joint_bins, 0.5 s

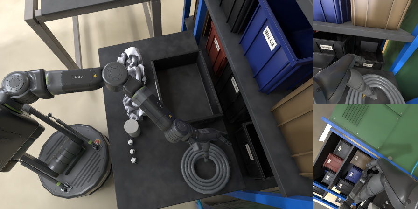R joints 43 48 -26 128 -98 25 -95, 447 -64 372, -10 98 15, 99 10 3, 96, tips 15 -12 123, 21 106 124, 4 106 125, -13 107 122, -28 104 102. L joints 88 47 -92 58 37 -41 122, 757 455 108, 64 -22 -73, -39 -92 -6, 96, tips 15 12 123, 21 -106 124, 4 -106 125, -13 -107 122, -28 -104 102. Torso joints 200. Camera 645 242 968, -23 27 -93, 84 55 -5

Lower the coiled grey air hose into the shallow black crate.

128 128 128 128 128 128 128 255 128 128 128 128 128 128 128 128 128 128 128 128 128 128 128 129 126 125 125 127 129 126 255 128 128 128 128 128 128 128 128 128 128 128 128 128 128 128 128
